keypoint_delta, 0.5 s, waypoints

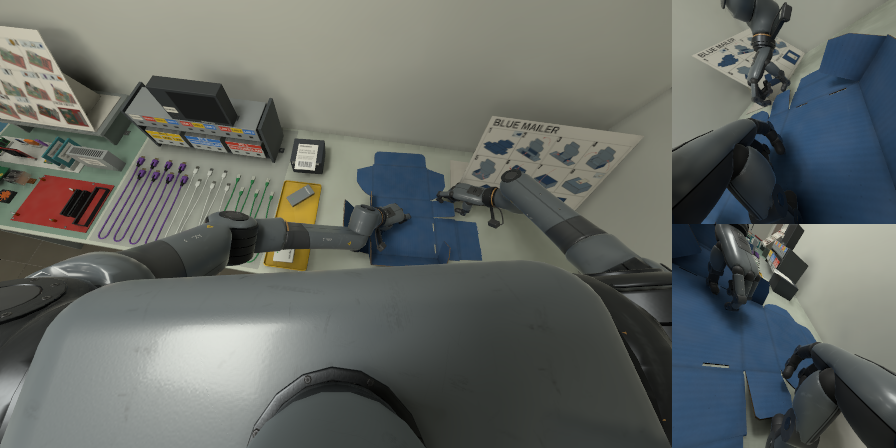R 414 744 365, -8 99 6, -76 -10 64, 30, tips 17 14 109, 27 77 109, 6 44 75, -13 40 67. L 202 760 295, 13 99 7, -86 15 -49, 31, tips 17 -13 108, 27 -77 109, 6 -44 75, -13 -40 66. Base. Head -3 69. Camera 1568, 0 93 36, 100 0 0

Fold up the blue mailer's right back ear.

R455460504495499500502500494t505502499i500500499m500500500r500500500 L495513498501501501510496507t505508499i501500500m500500500r500500500 B500500500
